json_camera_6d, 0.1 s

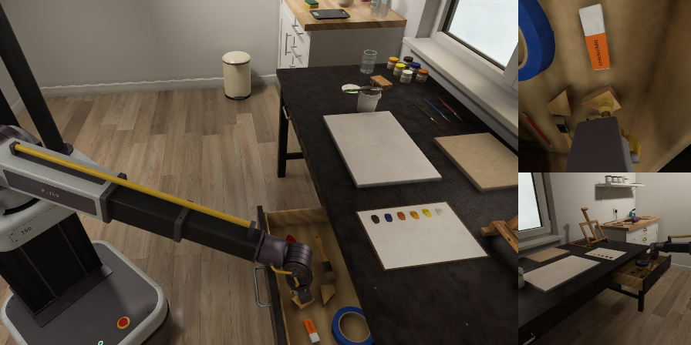R 118 358 964, 12 75 65, -93 31 -19, 0. Camera 915, 0 -76 -65
{"arm": {"position": [0.118, 0.358, 0.964], "rotation": [0.345, 0.582, -0.736, -0.931, 0.313, -0.188], "gripper": 0.000}}

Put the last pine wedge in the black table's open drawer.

{"arm": {"position": [0.117, 0.359, 0.965], "rotation": [0.345, 0.582, -0.736, -0.931, 0.313, -0.188], "gripper": 0.000}}
